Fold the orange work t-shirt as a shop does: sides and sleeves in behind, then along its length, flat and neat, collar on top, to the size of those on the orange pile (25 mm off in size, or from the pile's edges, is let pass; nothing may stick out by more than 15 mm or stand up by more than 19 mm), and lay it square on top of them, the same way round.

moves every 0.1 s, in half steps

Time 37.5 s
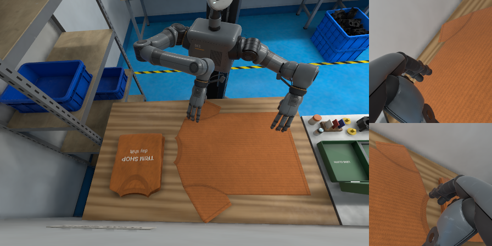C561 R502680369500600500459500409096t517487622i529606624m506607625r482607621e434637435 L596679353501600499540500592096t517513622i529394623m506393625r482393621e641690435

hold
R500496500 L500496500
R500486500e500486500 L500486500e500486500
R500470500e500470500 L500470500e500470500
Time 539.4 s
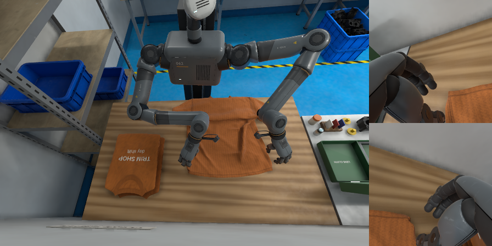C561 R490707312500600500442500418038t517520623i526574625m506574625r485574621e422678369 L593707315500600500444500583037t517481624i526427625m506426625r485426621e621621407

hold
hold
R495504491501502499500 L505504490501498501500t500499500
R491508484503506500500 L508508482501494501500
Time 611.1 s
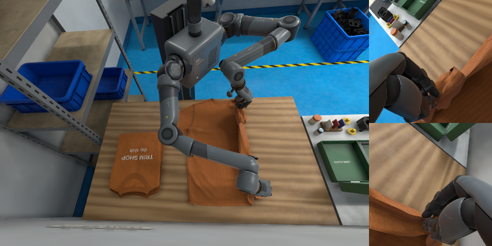C561 R564713279492600501599508491000t518544621i524558625m506555624r487550621e469663327 L556688379479598504405479521000t516455620i524444624m506446624r487450621e608628443

R483510499 L459522505501494501500e484510468
R482512501499498501500 L459526505500492500500
R482512501 L459528505500494500500
R482514501501498501500 L460530504500494503500
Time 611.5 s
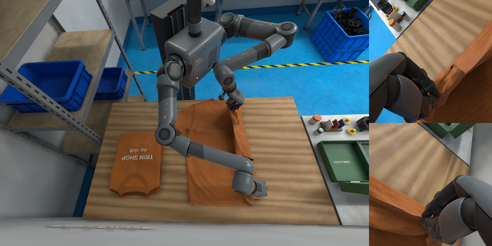C561 R560716278491600500599509493000t518544621i524558625m506555624r487550621e466663327 L546694380478598503404478516000t516455620i524444624m506446624r487450621e604630436

R483514499501496501500 L463534504500494503500
R483516499 L464536506500494500500
R484518501500496500500 L466538504500494500500
R487518501 L469538504500492503500
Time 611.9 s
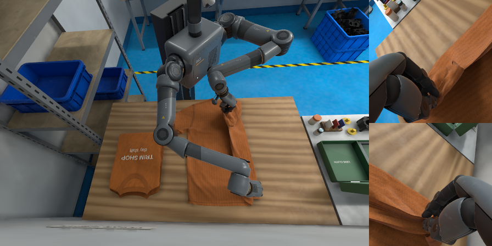C561 R557719278491600500599509495000t518544621i524558625m506555624r487550621e464664327 L539702380478597503403477511000t516455620i524444624m506446624r487450621e600635430

R489518500500498503500 L471538504500492503500
R490518501500498503500 L476540506500494500500t507470482
R490518501500496500500 L480540505500494500500
R490518501 L481538503
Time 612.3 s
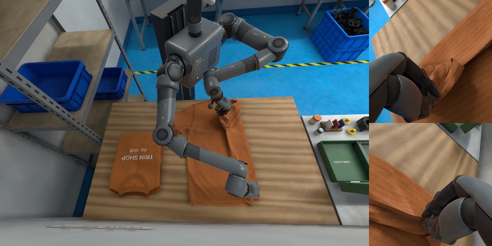C561 R554723278490599500599510498000t518544621i524558625m506555624r487550621e463666328 L533712381477597501403477506000t516455620i524444624m506446624r487450621e596641425

R493516501500498500500 L483536505500496503500
R496516501 L487534504499494501500
R496514501501498501500 L491532502500494500500
R497512500 L491528502
